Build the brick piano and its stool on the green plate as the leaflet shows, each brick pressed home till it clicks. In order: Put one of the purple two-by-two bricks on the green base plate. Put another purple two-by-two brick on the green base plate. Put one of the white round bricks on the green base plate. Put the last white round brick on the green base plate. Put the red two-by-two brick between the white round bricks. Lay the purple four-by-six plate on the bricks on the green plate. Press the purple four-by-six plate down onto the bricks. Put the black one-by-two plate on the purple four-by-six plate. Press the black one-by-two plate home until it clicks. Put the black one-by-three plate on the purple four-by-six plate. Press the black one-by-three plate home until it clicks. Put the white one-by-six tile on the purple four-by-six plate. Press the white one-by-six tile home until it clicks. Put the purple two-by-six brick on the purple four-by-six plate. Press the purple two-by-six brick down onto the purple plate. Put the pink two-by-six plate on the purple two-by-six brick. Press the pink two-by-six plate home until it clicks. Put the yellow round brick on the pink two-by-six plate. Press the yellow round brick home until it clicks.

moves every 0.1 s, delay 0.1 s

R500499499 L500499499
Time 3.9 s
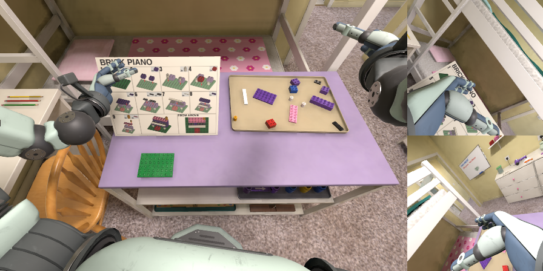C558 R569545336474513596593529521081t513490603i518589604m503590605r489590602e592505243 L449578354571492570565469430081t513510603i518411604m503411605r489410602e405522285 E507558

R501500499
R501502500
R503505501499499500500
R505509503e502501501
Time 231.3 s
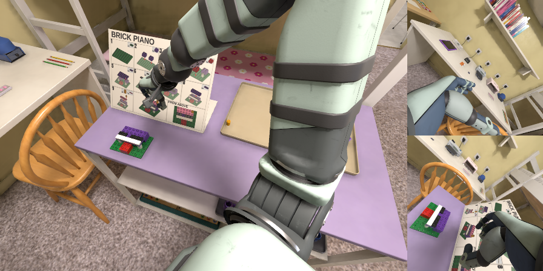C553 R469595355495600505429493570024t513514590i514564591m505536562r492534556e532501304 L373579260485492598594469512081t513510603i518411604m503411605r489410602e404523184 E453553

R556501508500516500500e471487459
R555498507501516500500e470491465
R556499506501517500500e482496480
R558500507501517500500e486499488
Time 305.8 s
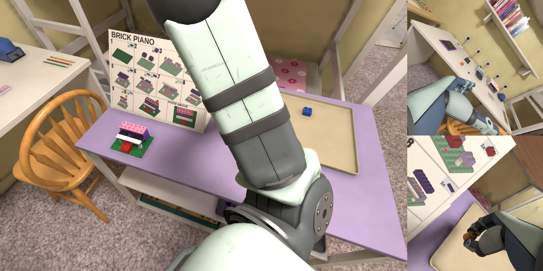C553 R521609370500600500538500592008t513527604i520550605m506545605r491535549e497508299 L373579260484492598594469512081t513510603i518411604m503411605r489410602e403523184 E453553

R458492468500488500500
R456498468500488500500e498493468
R455500470499488500500e510490477
R453499476499487501500e514490487
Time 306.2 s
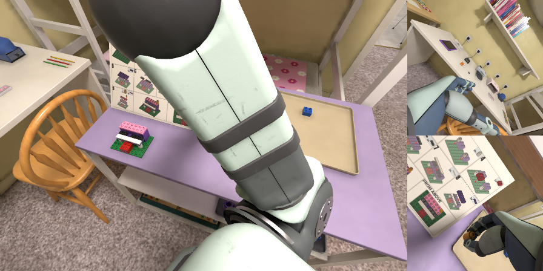C553 R503606357501600500522500598008t513527604i520550605m506545605r491535549e497505284 L373580260484492598594469512081t513510603i518411604m503411605r489410602e404524184 E453553

R450500483500487501500e512494497
R446499490500487501500e510496509
R446499497500488500500t501506499i499495499r500500499e503501515
R447499504500489500500e498505521
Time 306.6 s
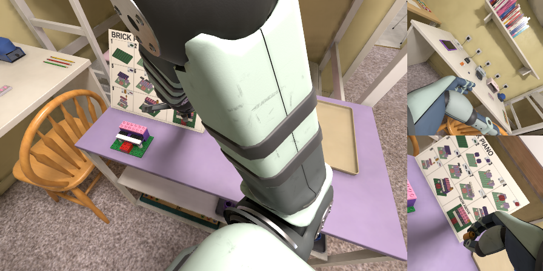C553 R481606351500600500503500600008t513527604i520550605m506545605r491535549e500503286 L373579260484492598594469512081t513510603i518411604m503411605r489410602e403523184 E453553

R448500509500489501500e490510520
R448501512500490501500t501507498i499495498e483513516
R448502513500491500500t501506498
R456510511500492500500
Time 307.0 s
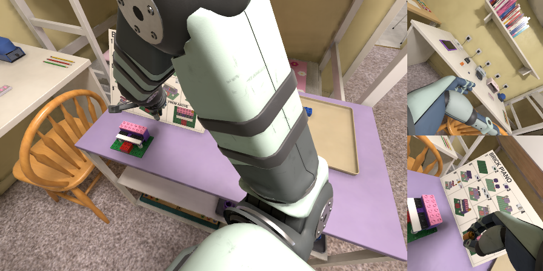C553 R458606354500600500488501599008t513527604i520550605m506544605r491535548e494508292 L373579260484492598594469512081t513510603i518411604m503411605r489410602e404523184 E453553

R471523508500493501500t501507498
R484529505
R494524503500498501500
R500517501
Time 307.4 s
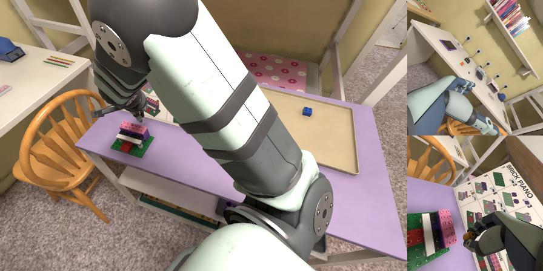C553 R447616357500600499480501598008t513527604i520550605m506544605r491535548e487516298 L373579260484492598594469512081t513510603i518411604m503411605r489410602e404523183 E453553

R502510500
R501505500
hold
hold
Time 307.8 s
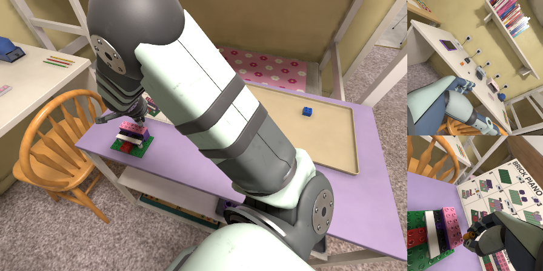C553 R446620357500600499480501598008t513527604i520550605m506544605r491535548e485518299 L373579260484492598594469512081t513510603i518411604m503411605r489410602e404523183 E453553

R502499500
hold
R503501500501500501500
R505504501502500504500
R506507501501500504500
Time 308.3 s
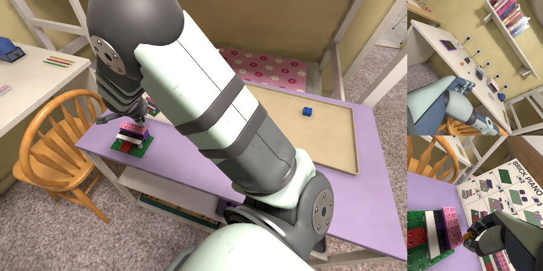C553 R447620358499600500479500598008t513527604i520550605m506544605r491535548e485518300 L373579260484492598594469512081t513510603i518411604m503411605r489410602e404523184 E453553

R504508500m500499500
R502507500500500501500
hold
hold
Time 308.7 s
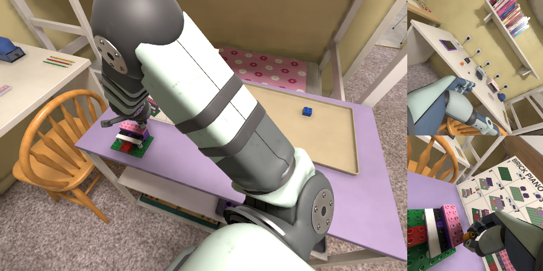C553 R448623358496600500480499598008t513527604i520550605m506545605r491535548e485519301 L373579260484492598594469512081t513510603i518411604m503411605r489410602e404523183 E453553

hold
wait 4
R501502500
R500503500500500499500
R500503501
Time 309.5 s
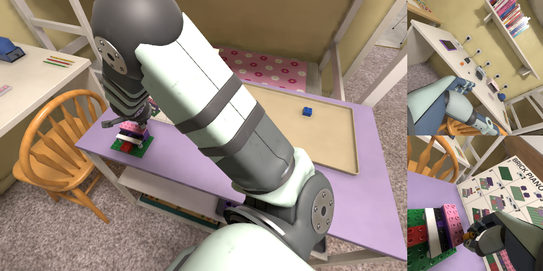C553 R448624358496600500480499598008t513527604i520550605m506545605r491535548e484520301 L373579260484492598594469512081t513510603i518411604m503411605r489410602e404523184 E453553

R501502501
R502502500
hold
R501501499
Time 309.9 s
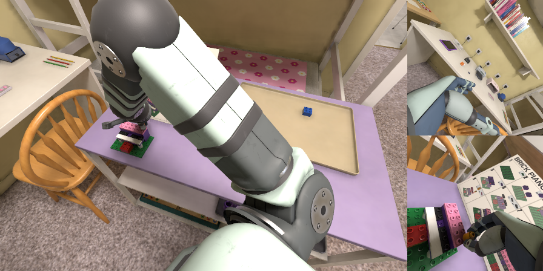C553 R448625358496600501480499598008t513527604i520550605m506545605r491535548e484520302 L373579260484492598594469512081t513510603i518411604m503411605r489410602e404523183 E453553

hold
R501500500
hold
hold
hold
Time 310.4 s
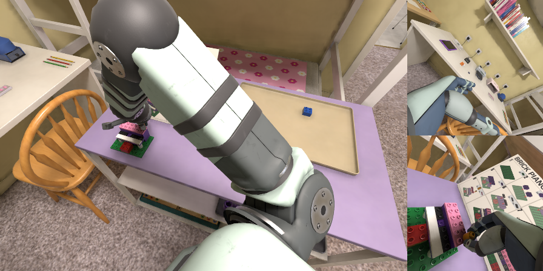C553 R448625358496600500480499598008t513527604i520550605m506545605r491535548e484520302 L373579260484492598594469512081t513510603i518411604m503411605r489410602e404523184 E453553

hold
R501500500t502506498
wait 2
Rt501503499i500497499
Rt499500500i500500501m500501500
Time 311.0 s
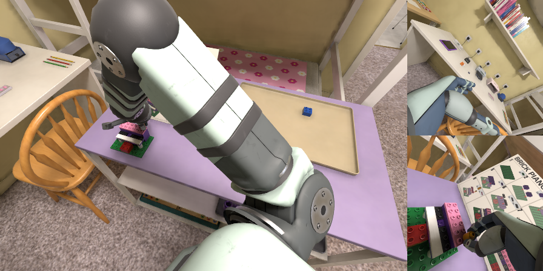C553 R447625358496600500480499598008t513526604i520550605m506545605r491535548e484520302 L373579260484492598594469512081t513510603i518411604m503411605r489410602e404523184 E453553

Ri500501500
Rt500499500
Ri500501499m500502500
Rt500498500i500502500
R501499500t500497500i500503500m500504500
hold
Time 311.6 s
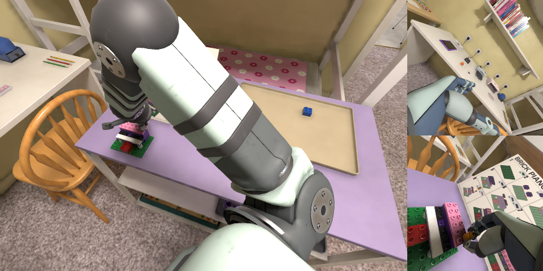C553 R447625358496600500480499598012t513525604i520552605m506547605r491535548e484520302 L373579260484492598594469512081t513510603i518411604m503411605r489410602e404523183 E453553

Rt500499500m500504500r500499502
Rt500501500m500506500r500499504
Rr500499505
Rr500500505
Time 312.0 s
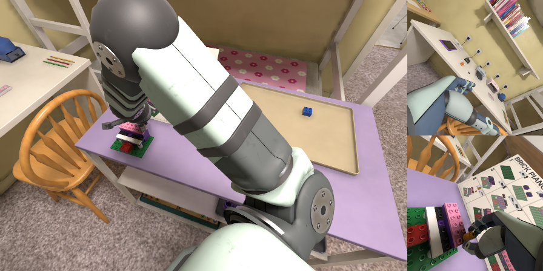C553 R447625358496600500480499598018t513523604i520554605m506551605r491534550e484520302 L373579260484492598594469512081t513510603i518411604m503411605r489410602e404523183 E453553

R501498499
R499496498r500500502
R498496498
hold
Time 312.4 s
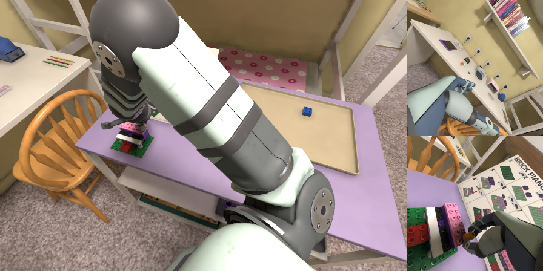C553 R447624357496600500480499598018t513524604i520554605m506555605r491534555e484520301 L373579260484492598594469512081t513510603i518411604m503411605r489410602e404523183 E453553

R501499500
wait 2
Rr500500501
Rt500501500i500498500m500499500
Rt500504500i500495500m500495500
Ri500495500
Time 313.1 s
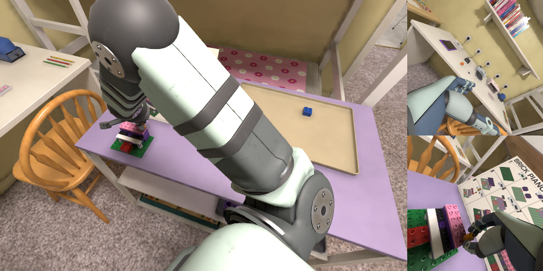C553 R447624357496600500480499598016t513525604i520553605m506553605r491534556e484520301 L373579260484492598594469512081t513510603i518411604m503411605r489410602e404523183 E453553

Ri500494500m500495500
Rt500499500i500499500m500495500
Rt500502499i499498499m500499499
Rt501507498i499497498m499498498r500500498
Rt501510498i499496499
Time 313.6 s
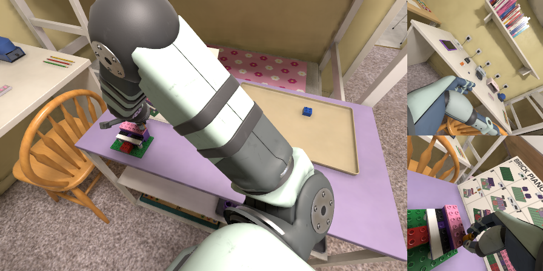C553 R447624357496600500480499598012t513525604i520549606m506549605r491534556e484520301 L373579260484492598594469512081t513510603i518411604m503411605r489410602e404523183 E453553

Rt501507498i500497499m500499499r500500497
R501499500
Rm500498500r500500498
Ri499496499m500497499r500500498
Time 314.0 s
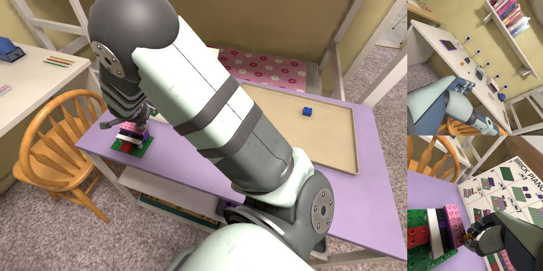C553 R447624357496600500480499598010t513527604i520550605m505550605r491534553e484520301 L373579260484492598594469512081t513510603i518411604m503411605r489410602e404523183 E453553

Rt500506499r500500498
Rr500500498
Rr500500498
Rt501508498i499495498m500497499r500501498
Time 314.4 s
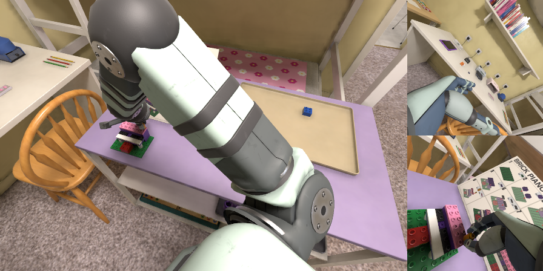C553 R447624357496600500480499598010t512527604i520549605m505550605r491534550e484520301 L373579260484492598594469512081t513510603i518411604m503411605r489410602e404523183 E453553

Rm500496499r500501498
Rr500501498
hold
Rt501509498r500501499
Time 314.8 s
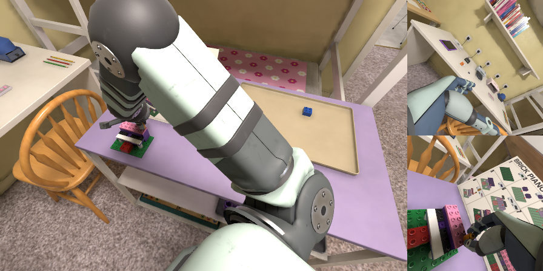C553 R447624357496600500480499598009t512527604i520549605m506549605r491535548e484520301 L373579260484492598594469512081t513510603i518411604m503411605r489410602e404523183 E453553

hold
R501501500t501509497
R501503500i499495499
R502504500t501510497m499496498
R502505500
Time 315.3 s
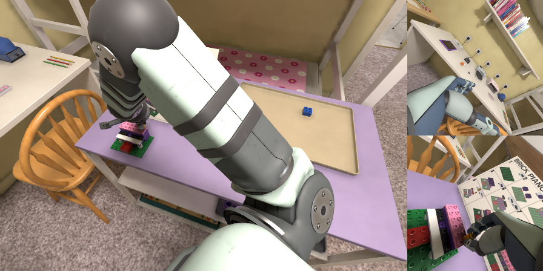C553 R446624357496600501480499598009t512528604i520549605m506549605r491536547e484520301 L373579260484492598594469512081t513510603i518411604m503411605r489410602e404523184 E453553

R502506500
R502505500
R502504500
hold
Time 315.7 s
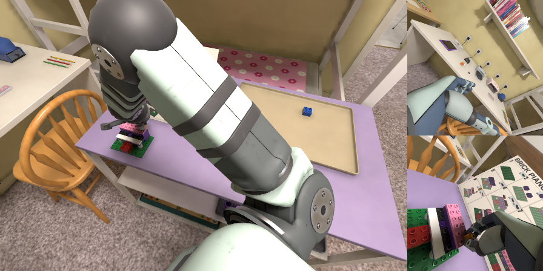C553 R447625358496600501480498598009t512528604i520549606m505549604r491536547e483521302 L373579260484492598594469512081t513510603i518411604m503411605r489410602e404523184 E453553

R502502500
R502500500
hold
R502500500
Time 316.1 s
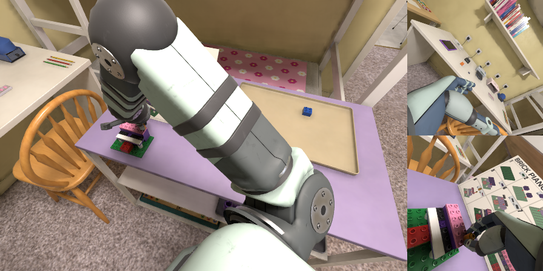C553 R447625357496600500480499598009t512528604i520549606m505549605r491536547e484520301 L373579260484492598594469512081t513510603i518411604m503411605r489410602e404523184 E453553

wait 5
Rt501505499i499497499m500498500
Rt500499500i500499500m500499500
R501499500i500501500m500501500
hold
R501500500t500499500i500501500m500501500
Ri500502500m500502500
Rt500495500i500506500m500506500
Rt500493500i500509500m500508500r500499504
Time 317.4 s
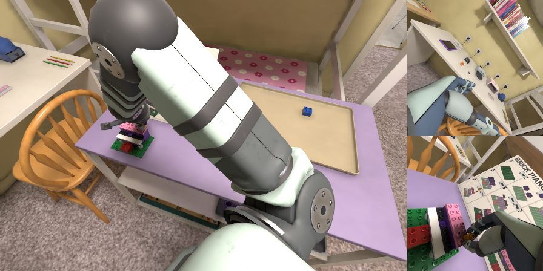C553 R447625357497600500480499598014t512525604i520551606m505551605r491536547e484520301 L373579260484492598594469512081t513510603i518411604m503411605r489410602e404523184 E453553

hold
Rt500498500r500499504
Rr500499504
Rr500499504
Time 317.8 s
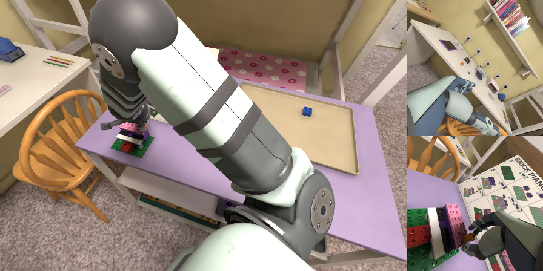C553 R447625357496600500480499598027t512519604i520559606m505558605r491535551e484520301 L373579260484492598594469512081t513510603i518411604m503411605r489410602e404523183 E453553

hold
hold
R501497500
R501494500r500500501
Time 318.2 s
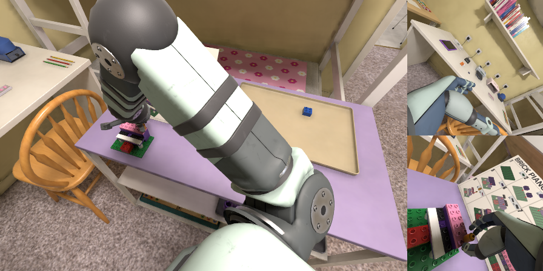C553 R447625357496600500480499598027t512520604i520560606m505559605r491534555e484520301 L373579260484492598594469512081t513510603i518411604m503411605r489410602e404523183 E453553

R501491500499500499500
R501490500499501497500
R501492500500501497500
hold
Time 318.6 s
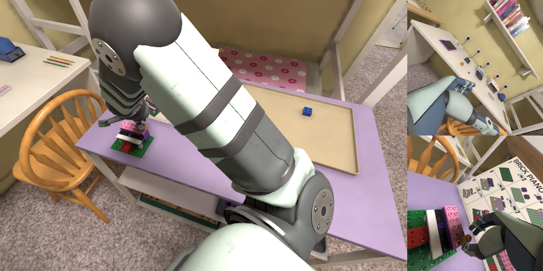C553 R447622357498600500480500598027t512520604i520560606m505559605r491534556e485519300 L373579260484492598594469512081t513510603i518411604m503411605r489410602e404523183 E453553

hold
hold
Rt504501500i500503500m500501500
Rt523511498i501515500m501511503r500499505
Rt540529488i502541491m500535502r499505526
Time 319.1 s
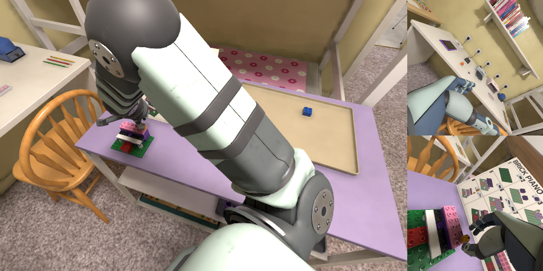C553 R447621357500600500480500598028t514520604i520561606m505559605r491534556e484518299 L373579260484492598594469512081t513510603i518411604m503411605r489410602e404523183 E453553

Rt540544474i502550482m499551494r496539544
Rt519552464i501540480m498552482r491582524
Rt498543466r494578504
Rt488527480i500508493m499516489r500552482
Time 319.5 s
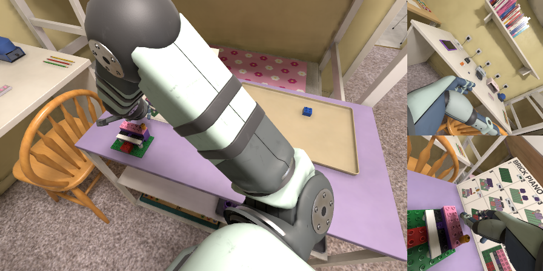C553 R447621357500600500480500598036t559560583i523609592m504609602r485568601e484518299 L373579260484492598594469512081t513510603i518411604m503411605r489410602e404523183 E453553

Rt495509492i499500501m500504497r502514491
Rt496496504i494481514m499482511r501498501
Rt493482511i492454522m500442512r502465516
Rt484470511i493435517m501419484r505428501
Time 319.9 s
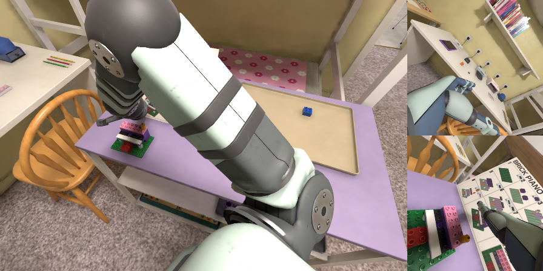C553 R447621357500600500480500598019t551584564i521612590m503620594r485617587e484518299 L373579260484492598594469512081t513510603i518411604m503411605r489410602e404523183 E453553

Rt475462502i497445506m502435461r506426470
Rt476468495i500468499m502469461r504452457
Rt483479494
Ri500497499m500499493r501498489
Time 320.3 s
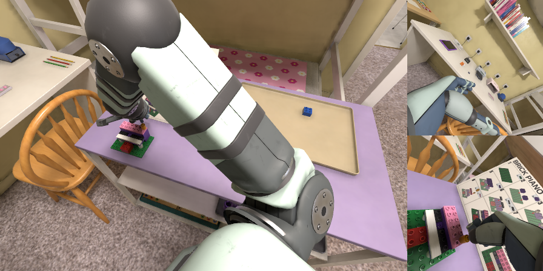C553 R447621357500600500480500598000t527548572i514548607m505538569r491536569e484518299 L373579260484492598594469512081t513510603i518411604m503411605r489410602e404523183 E453553

Rt497497499i500497499r500500495
R501496498t498498499i500496499m500500499r500500497
R501489495i500499500
R501488495i500499500e506493498
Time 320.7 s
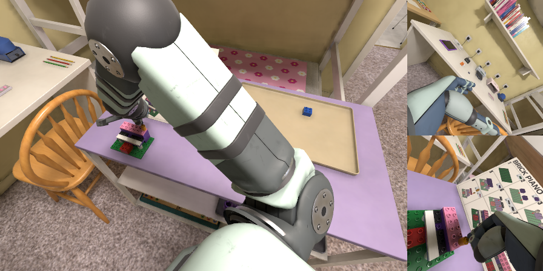C553 R447620357500600500480500598000t518538568i514541605m505537562r491534556e485517298 L373579260484492598594469512081t513510603i518411604m503411605r489410602e404523183 E453553

R501493497
hold
hold
hold
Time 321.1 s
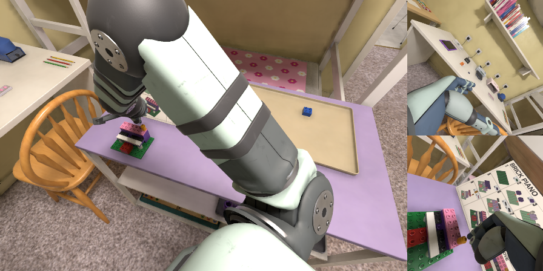C553 R447618356500600500480500598000t517537567i514540605m505537562r491534556e486516298 L373579260484492598594469512081t513510603i518411604m503411605r489410602e404524184 E453553

hold
hold
R502499500
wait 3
R502490499501499501500
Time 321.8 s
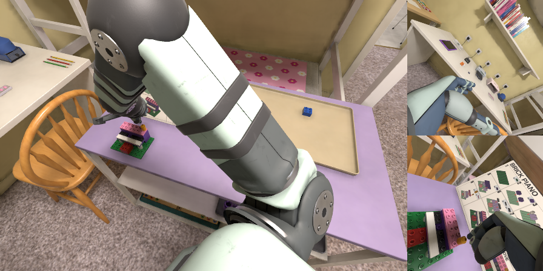C553 R447618356500600500480500598000t517537567i514540605m505537562r491534556e486516298 L373580260484492598594469512081t513510603i518411604m503411605r489410602e404524183 E453553

R504479496502499502500
R510469491505500505500
R516463487508500509500e526475481
R519461483511500512500e533474482
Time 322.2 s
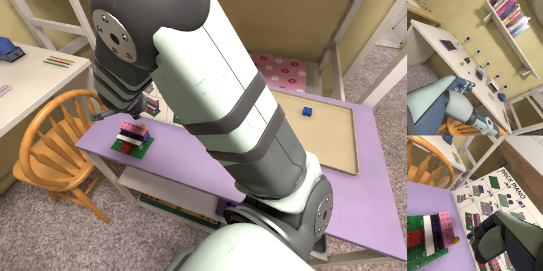C553 R450606353493599507480492598000t517537567i514540605m505537562r491534556e494508292 L373580260484492598594469512081t513510603i518411604m503411605r489410602e404524183 E453553

R521463481512500513500e532478479
R521467481512500513500e530482480
R520471482512500512500e526486482
R517477485510500511500e520491485
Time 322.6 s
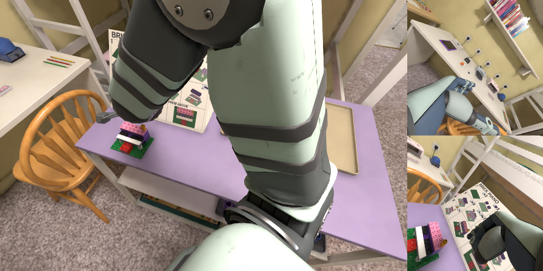C553 R457591346474594524484471594000t517537567i514540605m505537562r491534556e507500283 L373579260484492598594469512081t513510603i518411604m503411605r489410602e403524184 E453553

R514482488508500509500e513494486
R510487492506500506500e509496493
R507492494504500504500e507498501
R504496497e504499505
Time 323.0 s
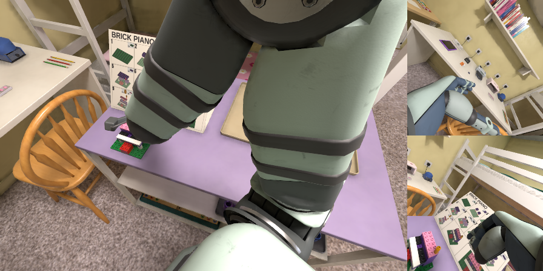C553 R461585342465588533487461591000t517537567i514540605m505537562r491534556e512498280 L373579260484492598594469512081t513510603i518411604m503411605r489410602e404523184 E453553

Re501500503
hold
hold
hold
Rt500500507i499507502m500500504
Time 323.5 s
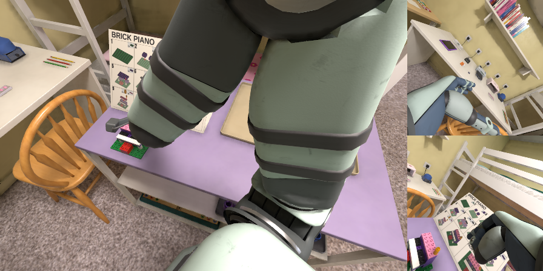C553 R461585342465588533487461591000t517537567i514540605m505537562r491534556e513497280 L373580260484492598594469512081t513510603i518411604m503411605r489410602e404523184 E453553

Rt498493525i499523504m499504519r500499511
Rt496473536i501538502m498522536r499507532
Rt496457529i503536499m498544537r498537545
Rt497461513i503527496m499544523r498552535
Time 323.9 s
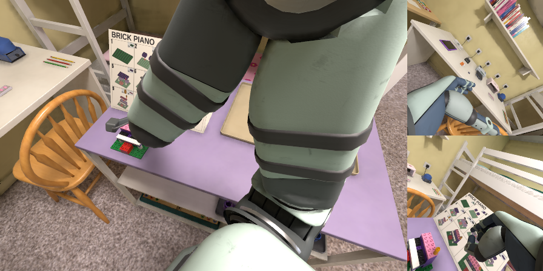C553 R461585342465588533487461591037t514515603i515574608m504555598r490540588e513497280 L373580260484492598594469512081t513510603i518411604m503411605r489410602e403523184 E453553

Rt499474500i503515496m500531508r499545515
Rm500517500r500525501
Rr500512498
hold
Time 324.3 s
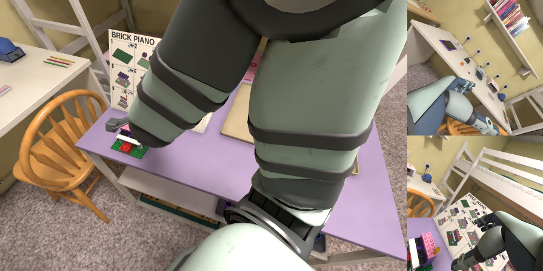C553 R461585342465588533487461591081t513490603i517585605m503589605r489587603e513497280 L373580260484492598594469512081t513510603i518411604m503411605r489410602e403523184 E453553

Rm500501500
hold
hold
hold
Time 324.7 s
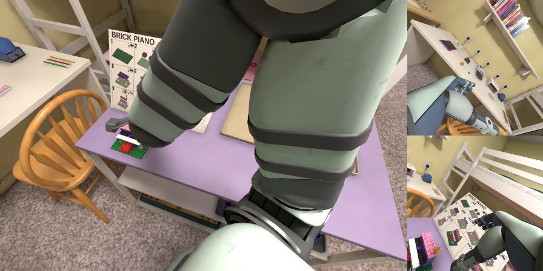C553 R461585342465588533487461591081t513490603i517586605m503590605r489590602e513497280 L373580260484492598594469512081t513510603i518411604m503411605r489410602e403523184 E453553

hold
hold
hold
hold
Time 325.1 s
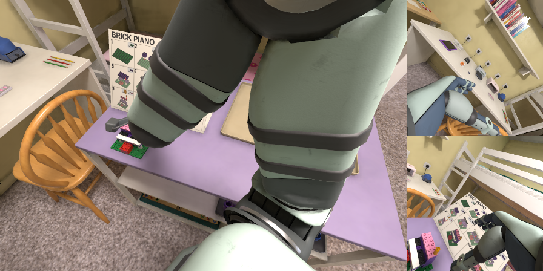C553 R461585342465588533487461591081t513490603i517586605m503590605r489590602e513497280 L373580260484492598594469512081t513510603i518411604m503411605r489410602e403523184 E453553

done
